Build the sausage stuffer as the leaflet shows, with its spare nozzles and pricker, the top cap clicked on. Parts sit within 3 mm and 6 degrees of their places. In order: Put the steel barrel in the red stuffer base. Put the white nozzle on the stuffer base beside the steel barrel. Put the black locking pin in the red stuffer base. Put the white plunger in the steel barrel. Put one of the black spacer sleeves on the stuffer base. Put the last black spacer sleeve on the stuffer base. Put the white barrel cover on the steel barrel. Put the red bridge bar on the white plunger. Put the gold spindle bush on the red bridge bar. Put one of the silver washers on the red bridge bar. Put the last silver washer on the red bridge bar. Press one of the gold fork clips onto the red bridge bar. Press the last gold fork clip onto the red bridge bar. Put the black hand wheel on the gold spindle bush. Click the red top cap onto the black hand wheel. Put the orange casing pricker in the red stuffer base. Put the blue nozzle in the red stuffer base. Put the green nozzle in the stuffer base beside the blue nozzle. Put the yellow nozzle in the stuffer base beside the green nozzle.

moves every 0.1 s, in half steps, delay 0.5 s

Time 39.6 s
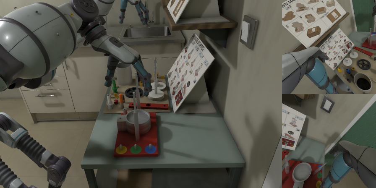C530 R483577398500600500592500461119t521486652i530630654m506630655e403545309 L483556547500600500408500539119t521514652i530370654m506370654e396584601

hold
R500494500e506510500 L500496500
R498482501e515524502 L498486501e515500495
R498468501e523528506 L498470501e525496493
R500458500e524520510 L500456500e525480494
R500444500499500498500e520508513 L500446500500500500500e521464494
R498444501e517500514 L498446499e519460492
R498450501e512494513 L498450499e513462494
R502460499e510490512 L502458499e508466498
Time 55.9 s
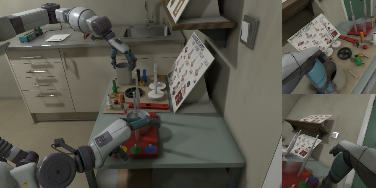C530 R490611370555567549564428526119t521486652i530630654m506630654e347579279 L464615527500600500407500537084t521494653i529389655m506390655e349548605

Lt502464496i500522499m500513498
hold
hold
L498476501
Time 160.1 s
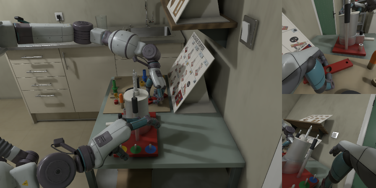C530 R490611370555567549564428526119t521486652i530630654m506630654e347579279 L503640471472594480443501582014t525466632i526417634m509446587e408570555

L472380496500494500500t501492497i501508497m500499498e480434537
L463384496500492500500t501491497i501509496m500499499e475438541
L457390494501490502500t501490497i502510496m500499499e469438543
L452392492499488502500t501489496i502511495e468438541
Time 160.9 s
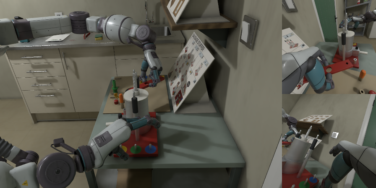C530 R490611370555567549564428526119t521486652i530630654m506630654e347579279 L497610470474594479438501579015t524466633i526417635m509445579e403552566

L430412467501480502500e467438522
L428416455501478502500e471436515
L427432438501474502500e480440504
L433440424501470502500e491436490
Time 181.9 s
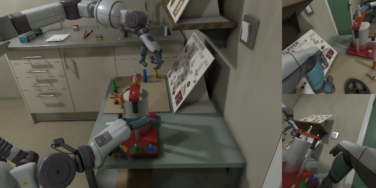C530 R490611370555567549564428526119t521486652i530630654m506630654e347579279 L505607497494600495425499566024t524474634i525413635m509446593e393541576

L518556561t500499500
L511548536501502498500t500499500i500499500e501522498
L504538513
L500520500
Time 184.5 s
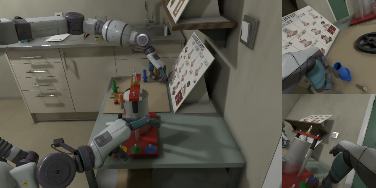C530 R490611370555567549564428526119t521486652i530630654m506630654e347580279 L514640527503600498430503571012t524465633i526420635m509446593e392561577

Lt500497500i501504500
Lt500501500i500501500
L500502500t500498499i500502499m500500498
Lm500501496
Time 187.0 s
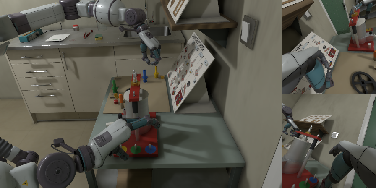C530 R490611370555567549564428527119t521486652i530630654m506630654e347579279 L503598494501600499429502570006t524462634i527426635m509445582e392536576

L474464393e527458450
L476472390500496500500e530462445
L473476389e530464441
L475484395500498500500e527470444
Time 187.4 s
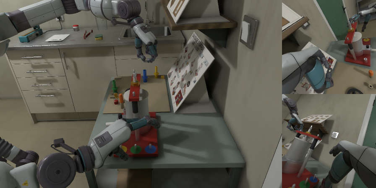C530 R490611370555567549564428526119t521486652i530630654m506630654e347580279 L498587474501600500427501569006t524462634i527426635m509445582e396526569

L479494415500498500500e524478449
L486500439e516484464
L491516471
L498524492
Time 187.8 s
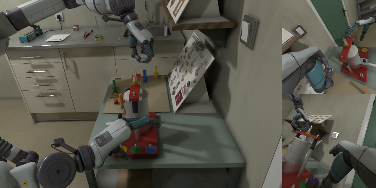C530 R490611370555567549564428526119t521486652i530630654m506630654e347579279 L493580452501600500426500567006t524462634i527426635m509445582e402518558

L501520502
hold
L500500500
hold
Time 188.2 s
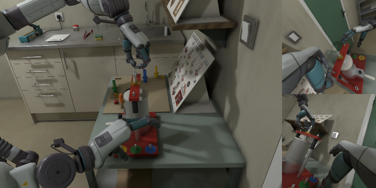C530 R490611369555567549564428526119t521486652i530630654m506630654e347579279 L490580438501600500425500566006t524462634i527426635m509445582e406515550

hold
hold
L500502500500498500500
L500500500
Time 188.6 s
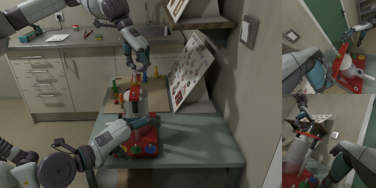C530 R490611370555567549564428527119t521486652i530630654m506630654e347579279 L490583439500600500425500566006t524462634i527426635m509445582e407516550

L500500500
L500504500
L498510501
L500512500
L501512502
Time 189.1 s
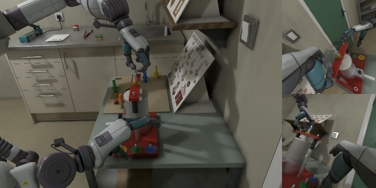C530 R490611370555567549564428527119t521486652i530630654m506630654e347579279 L490583439500600500424500565006t524462634i527426635m509445582e407516550

L500514500
L500516500t501497498i500502500m500499499
L501512498m500500501
L503508497m500500502
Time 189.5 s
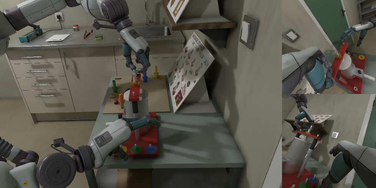C530 R490611370555567549564428526119t521486652i530630654m506630654e347579279 L490584439501600500424500565006t524462634i527426635m509445582e407517550

L503506497m500500503
L502506499m500500502
L500506500
hold
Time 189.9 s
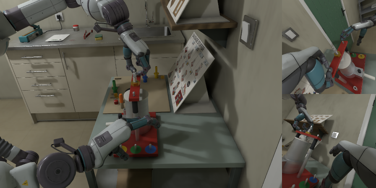C530 R490611370555567549564428526119t521486652i530630654m506630654e347579279 L490587439500600500424500565005t524461633i527426636m509445581e407518550

hold
hold
Lt500499500i500501500
Lt500501500i500499500
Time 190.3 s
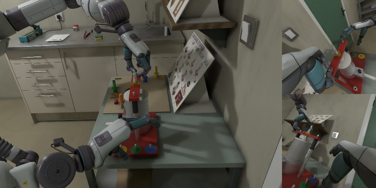C530 R490611370555567549564428527119t521486652i530630654m506630654e347579279 L490587439501600500424501566005t524461632i527427636m509445584e407519550

hold
Lt500502500i500498500
hold
Lt500503500i499496501
Li499496501
L500502500t500501500i499495501
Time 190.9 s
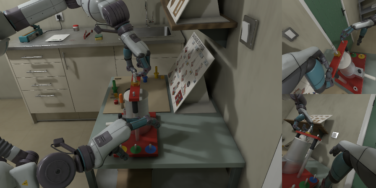C530 R490611370555567549564428526119t521486652i530630654m506630654e347580279 L490588439501600500424501566005t524462632i527427635m509445584e407519550

L498500501t500499500
L497500503t500498500i499496502
L493500506
L490500509
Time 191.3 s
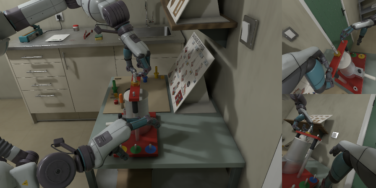C530 R490611370555567549564428526119t521486652i530630654m506630654e347579279 L490588439501600500424501566009t524465632i527425634m509445584e407519550

Li500500501
L499502502
L505502496i500502500
L508500493e503494491
L507494494
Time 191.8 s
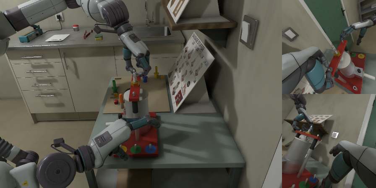C530 R490611370555567549564428526119t521486652i530630654m506630654e347579279 L489587439501600500424501566010t524463632i526421636m509445584e407519552

L503488497
Li500498500m500500503
Lt500500501m500500506
Lm500500506
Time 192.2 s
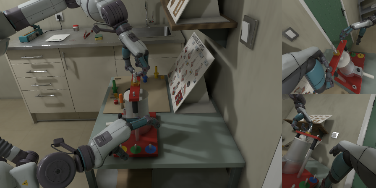C530 R490611370555567549564428527119t521486652i530630654m506630654e347579279 L489587439501600500424500565009t524463632i526422636m509445584e407518551

Lm500500505
Li500500499
hold
Lt500499500m500500501
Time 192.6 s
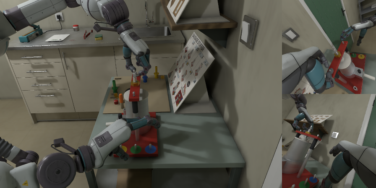C530 R490611370555567549564428526119t521486652i530630654m506630654e347579279 L490586439501600500424500565009t524463632i526422636m509445586e407517550

hold
L502496499t500503500i499497500
L502484501t500507500i499494500
L503474510500502500500i499494500
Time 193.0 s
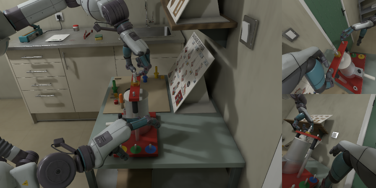C530 R490611370555567549564428526119t521486652i530630654m506630654e347579279 L490586439501600500424500565009t524462633i526421635m509446592e407517550

L505480530
L510496555500504500500e483512534
L516506583500508500500e475520549
L522510600498510501500e470530559
L522512608498510501500e468538562
L521514611498512501500e469540557
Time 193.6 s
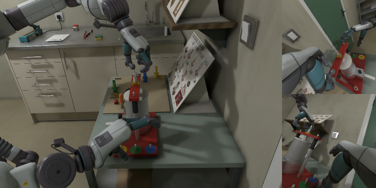C530 R490611370555567549564428526119t521486652i530630654m506630654e347579279 L490582441501600500425500566018t524469633i525415635m509446593e406517552

L520514609500514500500e471538550
L518518607501518502500e472542546
L515520606501518502500e473540542
L512526609501518502500e472542540
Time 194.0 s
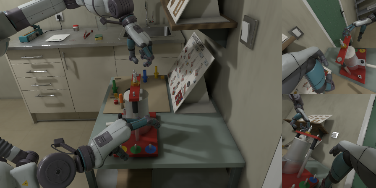C530 R490611370555567549564428527119t521486652i530630654m506630654e347580279 L494584460501600499429501571019t524469633i525414635m509446593e400523563

L509526608500518500500e475536535
L507530608500516500500e474534533
L509528606500512500500e478530525
L509530606502512501500e480530523
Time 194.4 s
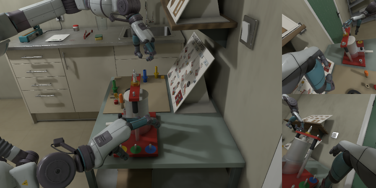C530 R490611370555567549564428526119t521486652i530630654m506630654e347580279 L497587482500600499438501578019t524469633i525414635m509446593e394531573

L509532606502512501500e484526517
L509532606502512501500e486526515
L506528605500514500500e491522511
L502536598501516502500e493522506
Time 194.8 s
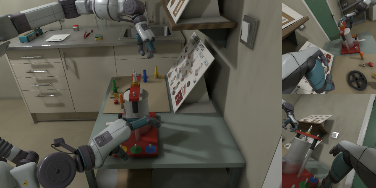C530 R490611370555567549564428526119t521486652i530630654m506630654e347579279 L499593504501600498447502585019t524469633i525414635m509446593e389538580

L499536582502516499500
L498546557502514499500
L496570535502512501500
L495592518502510501500e508532493
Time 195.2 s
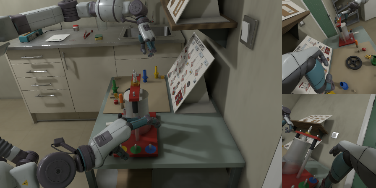C530 R490611370555567549564428527119t521486652i530630654m506630654e347579279 L500599526500600499455501590019t524469633i525414635m509446593e386544583

L498604507e507536494
L499600504500502500500e507536494
L498586501500502500500
L500552500
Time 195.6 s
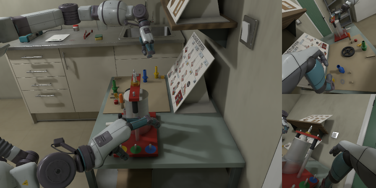C530 R490611370555567549564428526119t521486652i530630654m506630654e347580279 L500609539500600499465501594019t524469633i525414635m509446593e386550584

L500524500
hold
hold
hold
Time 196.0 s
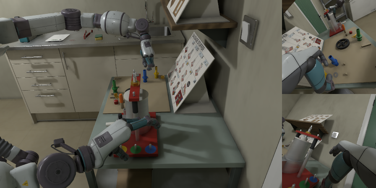C530 R490611370555567549564428526119t521486652i530630654m506630654e347580279 L499629540500600499468501595019t524469633i525414635m509446593e387557582

hold
L498524499498498499500
L496544499495498497500
L496550499
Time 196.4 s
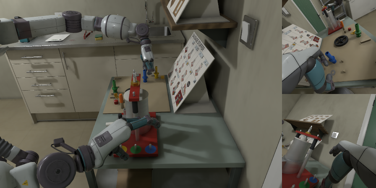C530 R490611370555567549564428526119t521486652i530630654m506630654e347579279 L499632540500600499468501595019t524469633i525414635m509446593e387559582

L500534500498500499500
L501518498
hold
hold
L500506500
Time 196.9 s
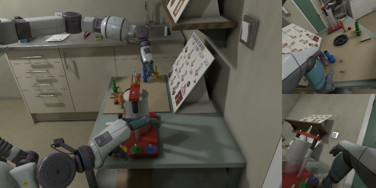C530 R490611370555567549564428526119t521486652i530630654m506630654e347579279 L499638540501600498467503594019t524469633i525414635m509446593e386562583

hold
Lt500498501i500501501
L500504500t500495501i500504501
L500502500
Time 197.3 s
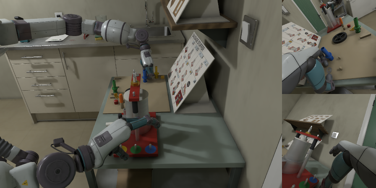C530 R490611370555567549564428526119t521486652i530630654m506630654e347579279 L499640540502600497467503594019t524469633i525415635m509446593e387564582

Li501505500e502494499
Li501505500
Lt500499500i501505500
Lt500499500i500505500
Lt500498500i500505500
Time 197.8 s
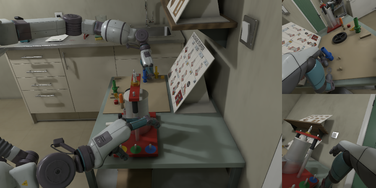C530 R490611370555567549564428526119t521486652i530630654m506630654e347579279 L499640540502600497467503594015t524466633i525417635m509446593e387564582

Lt500497500i500505500
Lt500497500i501505500
Lt500500499i500501499
Lt500497498i500503498m500500497
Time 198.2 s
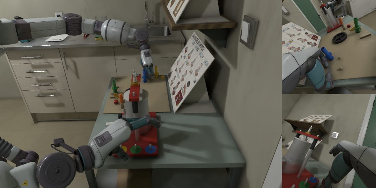C530 R490611370555567549564428526119t521486652i530630654m506630654e347579279 L499640540502600497467503594009t524464633i527423635m509446593e387563582

Lm500501496
Lt501495499i501504499
Lm500500496
Lt500496499m500500496
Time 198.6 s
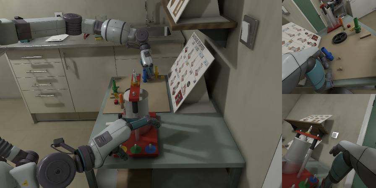C530 R490611370555567549564428526119t521486652i530630654m506630654e347579279 L499640540502600497467503594007t524463634i527426636m509446593e387563582

hold
L500498500m500500496
L500478500
L502452501
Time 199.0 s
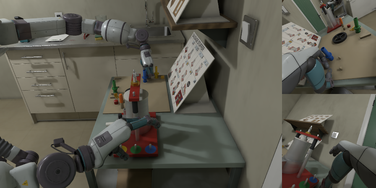C530 R490611370555567549564428526119t521486652i530630654m506630654e347579279 L499640540502600497467503594006t524463633i527426635m509446589e387563582

L504418505t500497499i500503499m500499498e494464508
L505398509500498500500m500499500e494454508
L507386517m500500502e497454505
L512388526500498500500e500456500
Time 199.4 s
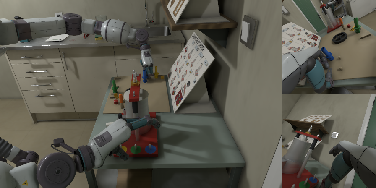C530 R490611370555567549564428526119t521486652i530630654m506630654e347579279 L499640540502600497467503594006t524463634i527426636m509446584e386562582

L519394534500496500500e507458494
L527398540500494500500
L531404541500494500500
L529416535500492500500
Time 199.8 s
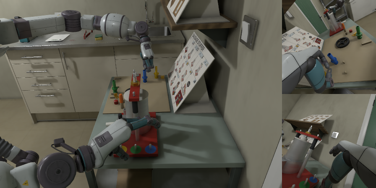C530 R490611370555567549564428526119t521486652i530630654m506630654e347579279 L500623541502600497467503594007t524463634i527426636m509445582e385554584

L524432511500492500500
L514448485500492500500i501503498e506474492
L502458449502492499500t500498499m500500501e492470502
L489462422501492498500
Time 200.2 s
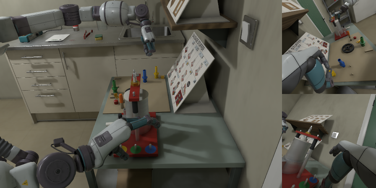C530 R490611370555567549564428527119t521486652i530630654m506630654e347579279 L504601548503600497464504593006t524463634i527426636m509446584e388547582

L482460399499494496500
L475480395500494500500t500497499e488488510
L473480389e493484504
Re499500498 L473480389500498500500m500500499e496480501
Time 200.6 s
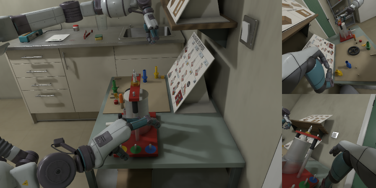C530 R490611370555567549564428527119t521486652i530630654m506630654e347580279 L508588549503600496459504591006t524463634i527426636m509446584e389542580

L472480387498498499500t500496498i500503498e499478496
L471482390498496499500i500504498m500500498
L469482390t500495498m500499497
L469482390498498501500e512478484
